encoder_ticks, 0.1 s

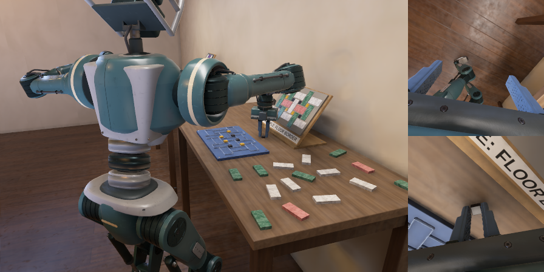R joints 91 29 -110 67 -81 73 29, 571 -208 17, 0 0 -100, 13 -99 0, 19. L joints 133 100 -119 127 -87 105 -90, 293 412 151, 0 0 -100, 86 -50 0, 110. Torso joints 399. Base. Camera -614 -585 485, 81 47 -36, 49 -87 -3
3087,2380,793,2815,1128,2874,2376,19,3561,3181,692,3497,1054,3239,1019,110,399,0,0,2048

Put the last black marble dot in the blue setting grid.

3087,2380,794,2815,1128,2873,2376,0,3561,3182,692,3496,1054,3239,1019,110,399,0,0,2048
